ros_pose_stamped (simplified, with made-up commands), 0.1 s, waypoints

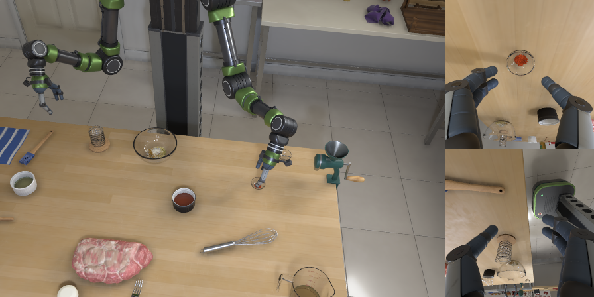R 411 -411 132, 0 26 -97, -100 0 0, 74, tips 0 -46 145, 12 44 146, -12 45 147. L 582 487 71, 0 -26 -97, 100 -3 1, 73, tips 0 46 146, 12 -44 146, -12 -44 147. Base. Camera 1695 442 1412, -67 -7 -74, -15 99 5
right_pose: {position: {x: 0.4109, y: -0.4105, z: 0.1322}, orientation: {x: -0.701, y: 0.701, z: 0.093, w: 0.092}}
right_gripper: {position: 0.0737}
right_thumb: {thumb_x: 0.0000, thumb_y: -0.0460, thumb_z: 0.1452}
right_index: {index_x: 0.0115, index_y: 0.0444, index_z: 0.1464}
right_middle: {middle_x: -0.0115, middle_y: 0.0450, middle_z: 0.1469}
left_pose: {position: {x: 0.5817, y: 0.4871, z: 0.0710}, orientation: {x: 0.713, y: 0.689, z: -0.091, w: 0.093}}
left_gripper: {position: 0.0729}
left_thumb: {thumb_x: 0.0000, thumb_y: 0.0457, thumb_z: 0.1455}
left_index: {index_x: 0.0115, index_y: -0.0443, index_z: 0.1465}
left_middle: {middle_x: -0.0115, middle_y: -0.0443, middle_z: 0.1468}
base: {forward: 0.0000, left: 0.0000, turn_left: 0.000}

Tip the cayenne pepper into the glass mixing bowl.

right_pose: {position: {x: 0.4109, y: -0.4105, z: 0.1322}, orientation: {x: -0.703, y: 0.699, z: 0.095, w: 0.094}}
right_gripper: {position: 0.0741}
right_thumb: {thumb_x: 0.0000, thumb_y: -0.0463, thumb_z: 0.1452}
right_index: {index_x: 0.0115, index_y: 0.0448, index_z: 0.1464}
right_middle: {middle_x: -0.0115, middle_y: 0.0460, middle_z: 0.1468}
left_pose: {position: {x: 0.5817, y: 0.4871, z: 0.0560}, orientation: {x: 0.715, y: 0.687, z: -0.092, w: 0.093}}
left_gripper: {position: 0.0688}
left_thumb: {thumb_x: 0.0000, thumb_y: 0.0417, thumb_z: 0.1455}
left_index: {index_x: 0.0115, index_y: -0.0403, index_z: 0.1465}
left_middle: {middle_x: -0.0115, middle_y: -0.0403, middle_z: 0.1469}
base: {forward: 0.0004, left: 0.0006, turn_left: -0.001}
